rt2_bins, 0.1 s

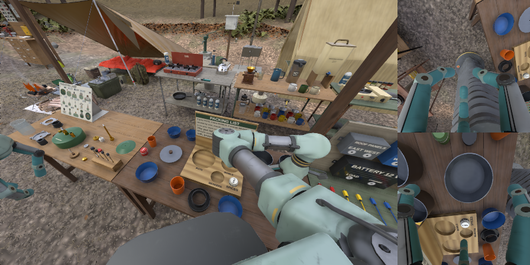R 291 -454 201, 0 0 -100, -30 95 0, 142, tips 0 -92 141, 79 46 141, -79 46 141. L 353 331 464, 0 0 -100, 86 -50 0, 40, tips 0 28 147, 24 -14 147, -24 -14 147. Base. Head -15 42. Camera 107 -20 758, 71 -19 -67, -26 -97 0

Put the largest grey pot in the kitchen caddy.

0 122 126 117 128 128 128 0 128 128 128 128 128 128 128 128 128 128 128 128 128 128 128 183 128 128 128 128 128 128 128 128 128 128 128 128 128 128
